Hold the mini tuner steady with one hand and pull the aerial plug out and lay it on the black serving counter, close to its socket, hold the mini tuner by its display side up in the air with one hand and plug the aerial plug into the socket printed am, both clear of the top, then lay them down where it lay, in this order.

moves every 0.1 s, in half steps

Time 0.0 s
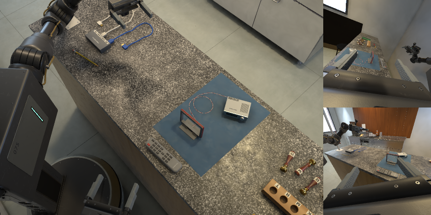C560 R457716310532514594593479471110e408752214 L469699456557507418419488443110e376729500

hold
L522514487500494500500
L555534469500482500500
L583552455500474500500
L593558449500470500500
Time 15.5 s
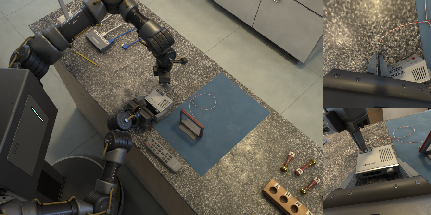C560 R483771407563547562571500429100e434763298 L492772433500600500501500400007e447679466

hold
L499504498
L499510498
hold
L500504500500500500513
hold
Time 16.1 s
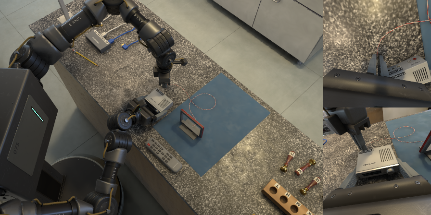C560 R483771407563547562571500429100e434763298 L492774432500600500501500400011e448679466

hold
hold
L500496500
L500476500e494480500
L500456500e490468500
L500460500
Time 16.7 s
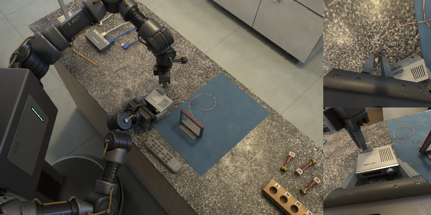C560 R483771407563547562571500429100e434763298 L492770433500600500501500400020e447677466

hold
hold
L500500498
hold
R496490493 L499506498
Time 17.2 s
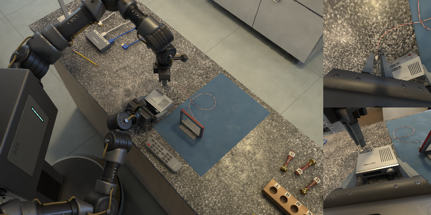C560 R483771407563547562570500429100e434763298 L492768432500600500501500400020e446675466

R484474482 L500518498500502500500
R475458475 L500524498
R469450474 L500524498
R471446474 L500520498
R475446477 L500518500
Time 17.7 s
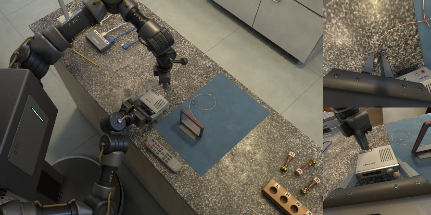C560 R478762401562547562571500429100e433765296 L492772432500600500501500400020e448678466

R482442483 L500514500
R490440491 L500508500
R497448497
R500472500
R500490500
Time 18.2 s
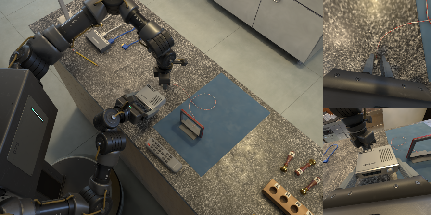C560 R476751399562547562571500429100e428767304 L492774432500600500501500400020e448679466

hold
hold
L500502500500500500480
hold
hold
hold
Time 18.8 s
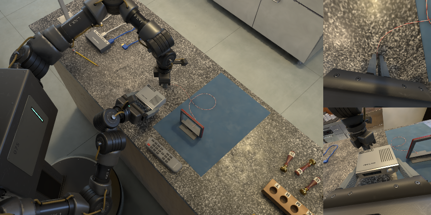C560 R476751399563547562571500429100e428767304 L492774432500600500501500400007e448679466

R500498500
hold
L498490500500496500500
L499468498500490500500
L498446493500480500500
L496436491500470500500
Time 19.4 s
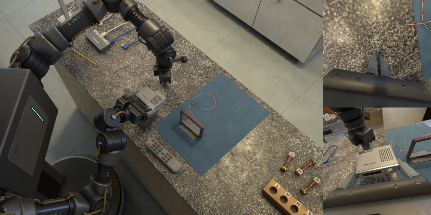C560 R476751399562547562571500429100e428767304 L492769432500600500507500400007e447676466

L495436488500462500500
L497438487500460500500
L496444484500458500500
L493452480500460502500e497466487
Re497502497 L488464474500460502500e498462483
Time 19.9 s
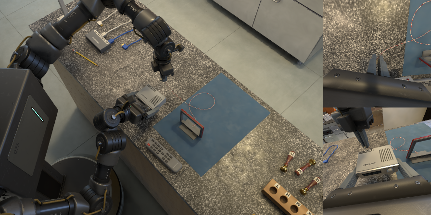C560 R476751399562547562571500429100e428767304 L491755428500600500539500408007e445670465

L486474466502460500500e501466480
L483484461502458500500e504482483
L484490459500460500500e506492485
L481496460498466500500
L480498466500478500500
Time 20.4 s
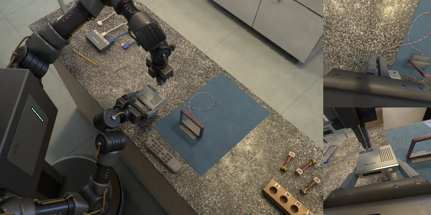C560 R476751399562547562571500429100e427768305 L487751420500600500567500425007e446665461

L483498477500488500500
L491498487
hold
hold
hold
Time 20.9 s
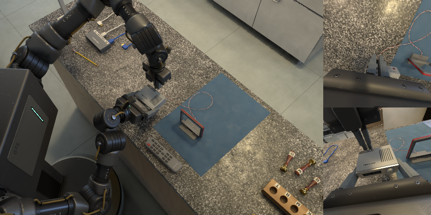C560 R476751399562547562571500429100e427768305 L485751417500600500570500429007e446665461

L497500497500500502500
L491502494
L490502491
L490502491498500501500
L490500489
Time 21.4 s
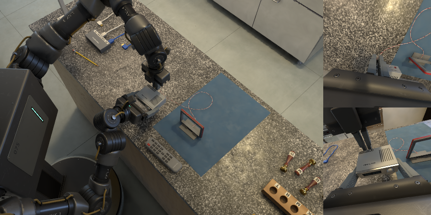C560 R476751399562547562571500429100e427768305 L484751415499600500570500429007e446665461

L490500489498500501500
L488500489497500503500
L487500486
L487500486
R503498503502502499500 L485500484495502503500
